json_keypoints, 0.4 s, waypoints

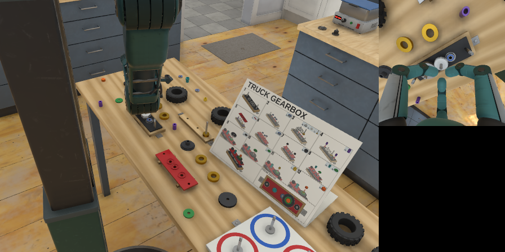R 173 458 78, 0 0 -100, -72 -69 0, 17, tips 0 -17 137, 14 8 136, -14 8 137. Base. Camera -57 -584 836, 29 72 -63, 94 -33 5
{"arm": {"points": [173.1, 457.8, 198.4, 186.5, 470.7, 78.4, 160.0, 445.1, 78.3], "thumb": [0.0, -17.2, 136.8], "index": [14.2, 8.2, 136.0], "middle": [-14.4, 8.3, 136.5]}, "base": [0.0, 0.0, 0.000]}

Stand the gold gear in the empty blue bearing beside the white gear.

{"arm": {"points": [250.8, 391.9, 233.9, 268.2, 398.0, 113.9, 233.0, 387.1, 113.9], "index": [14.0, 8.8, 135.9], "middle": [-14.5, 8.6, 136.7]}}
